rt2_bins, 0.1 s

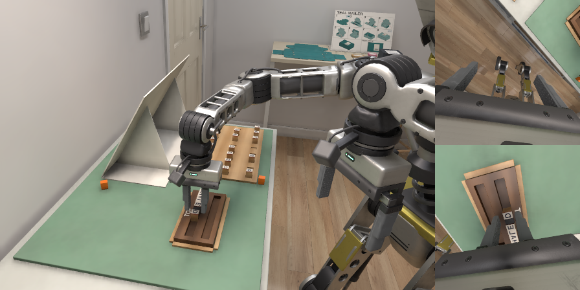R 539 -154 58, 0 0 -100, 87 -50 0, 29. L 381 135 237, 0 0 -100, 0 -100 0, 110. Base. Camera 703 431 570, -30 -82 -49, -95 32 3

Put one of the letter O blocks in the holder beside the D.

0 118 117 131 128 128 128 188 128 128 128 128 128 128 0 128 128 128
